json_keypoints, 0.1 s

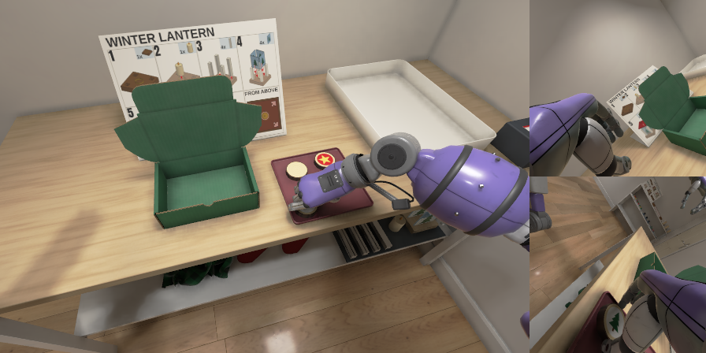R 454 -190 22, 36 4 -93, -7 100 2, 33, tips 15 16 124, 13 84 125, 6 44 72, -10 40 64. L 419 315 249, 46 -21 -87, -78 37 -50, 30, tips 15 -24 124, 21 -70 125, 4 -69 125, -12 -70 122. Base. Head -14 51. Camera 171 -18 509, 61 -15 -78, -24 -97 0
{"right": {"points": [410.7, -194.5, 133.3, 456.1, -215.8, 21.2, 452.5, -163.3, 22.1], "thumb": [15.4, 16.1, 124.3], "index": [13.3, 83.8, 125.0], "middle": [6.1, 43.7, 72.2], "ring": [-9.9, 40.4, 64.1]}, "left": {"points": [364.7, 339.7, 353.2, 399.8, 323.8, 236.9, 438.9, 305.5, 261.8], "thumb": [15.2, -24.5, 124.3], "index": [21.0, -69.6, 125.4], "middle": [4.0, -68.9, 125.4], "ring": [-12.5, -69.9, 121.6]}, "base": [0.0, 0.0, 0.000], "head": [-0.243, 0.889]}

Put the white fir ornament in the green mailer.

{"right": {"points": [411.5, -194.8, 128.4, 455.9, -210.7, 16.6, 453.5, -173.7, 16.5], "thumb": [15.4, 27.1, 123.3], "index": [16.3, 65.8, 124.0], "middle": [6.1, 43.7, 69.2], "ring": [-9.9, 40.4, 61.1]}, "left": {"points": [365.4, 339.3, 353.3, 400.5, 323.4, 236.9, 439.5, 305.1, 261.8]}, "base": [0.1, -0.1, 0.000], "head": [-0.243, 0.886]}
